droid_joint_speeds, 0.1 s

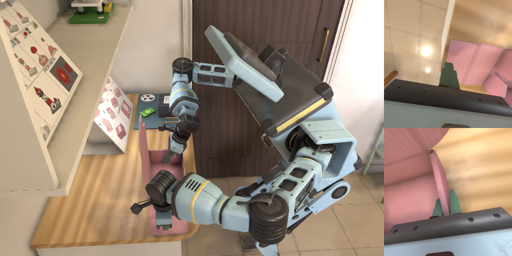R joints 130 29 -109 118 58 -79 105, 522 -108 23, 48 -7 -87, -16 -99 0, 10. L joints 128 44 -99 89 -83 82 -144, 575 253 48, -2 -8 -100, -14 -99 8, 0. Torso joints 297. Base. Camera 631 908 915, -18 -79 -58, -98 22 0

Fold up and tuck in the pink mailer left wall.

[0.00, 0.00, 0.00, 0.00, 0.00, 0.00, 0.00, 0.92, -0.01, 0.03, 0.00, -0.02, -0.03, -0.01, -0.05, 1.00, 0.000, 0.000, 0.000, 0.00]
